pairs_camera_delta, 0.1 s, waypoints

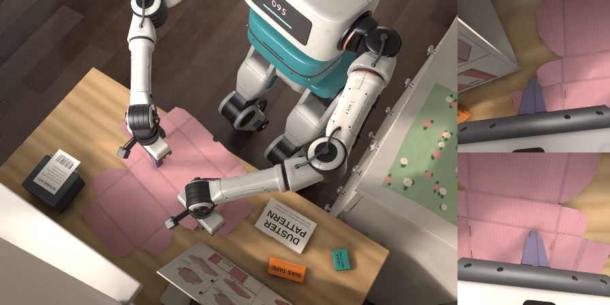R -210 28 1419, 3 45 89, -69 -64 35, 0. L -72 202 1339, -1 40 92, -69 -67 28, 0. Base. Camera 1338, 2 -39 -92

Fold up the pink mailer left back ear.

R: position x=+1 y=+6 z=+13 rotation rx=-0.3 ry=+0.2 rz=+0.1 | L: position x=-7 y=-9 z=-7 rotation rx=+0.6 ry=-0.1 rz=+0.7 | base forward=+0 left=+0 turn_left=+0.0
